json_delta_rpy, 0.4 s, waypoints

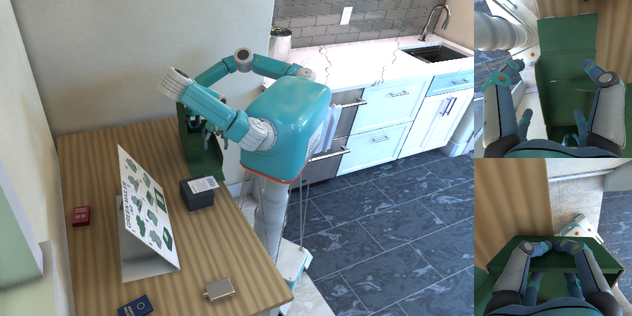R 522 -48 849, -1 0 -100, -100 -4 1, 11, tips 0 -12 123, 12 0 122, 0 13 123, -12 0 123. L 291 114 933, -1 2 -100, 8 100 2, 109, tips 0 61 123, 61 0 123, 0 -61 123, -62 0 123. Base. Camera -376 1232 1870, 35 -71 -62, -87 -49 7

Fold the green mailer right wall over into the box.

{"right": {"position": {"x": 0.8, "y": -0.1, "z": 0.4}, "rotation": {"roll": 0.0, "pitch": 0.0, "yaw": 0.4}, "grip": 0.10, "thumb": {"thumb_x": 0.0, "thumb_y": -1.8, "thumb_z": 0.1}, "index": {"index_x": 1.7, "index_y": 0.0, "index_z": 0.1}, "middle": {"middle_x": 0.0, "middle_y": 1.7, "middle_z": 0.1}, "ring": {"ring_x": -1.8, "ring_y": 0.0, "ring_z": 0.1}}, "left": {"position": {"x": -0.2, "y": -1.0, "z": 0.3}, "rotation": {"roll": -0.1, "pitch": 0.1, "yaw": 0.1}, "thumb": {"thumb_x": 0.0, "thumb_y": 0.6, "thumb_z": -0.5}, "index": {"index_x": 0.7, "index_y": 0.0, "index_z": -0.1}, "middle": {"middle_x": 0.0, "middle_y": -0.4, "middle_z": -0.1}, "ring": {"ring_x": -0.3, "ring_y": 0.0, "ring_z": -0.4}}, "base": {"forward": 0.3, "left": 0.0, "turn_left": 0.0}}
